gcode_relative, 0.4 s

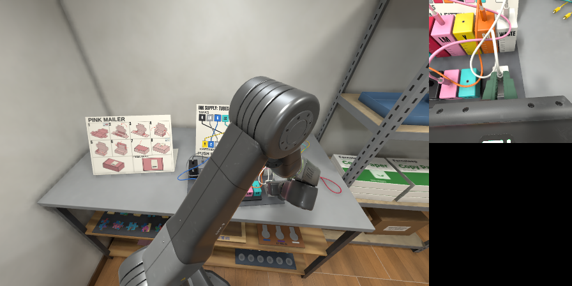R 111 -544 79, 61 -41 -67, -55 -83 0, 10. Base. Head -38 39. Camera -103 -54 681, 62 -48 -62, -61 -79 0

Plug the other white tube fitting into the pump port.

G91 G1 X0.0 Y0.0 Z-5.3 A0.1 B-0.1 C0.0 S0.0
